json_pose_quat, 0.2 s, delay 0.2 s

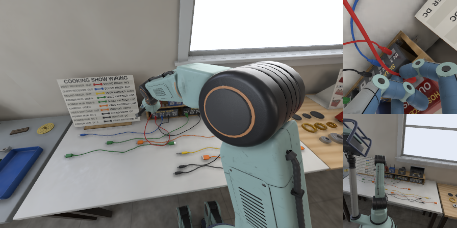R 570 247 127, 46 10 -88, 86 20 47, 14, tips 0 28 102, 10 3 131, -7 -1 129. Base. Head -8 45. Camera 60 199 596, 70 -10 -71, -14 -99 0
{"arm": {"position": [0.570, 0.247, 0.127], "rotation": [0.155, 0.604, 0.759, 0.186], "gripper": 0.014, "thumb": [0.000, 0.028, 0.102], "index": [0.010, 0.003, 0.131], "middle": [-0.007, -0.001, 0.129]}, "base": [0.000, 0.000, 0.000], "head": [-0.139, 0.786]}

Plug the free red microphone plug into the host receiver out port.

{"arm": {"position": [0.583, 0.247, 0.125], "rotation": [0.150, 0.650, 0.727, 0.163], "gripper": 0.000, "index": [0.003, 0.003, 0.127], "middle": [-0.001, 0.002, 0.126]}, "head": [-0.139, 0.788]}
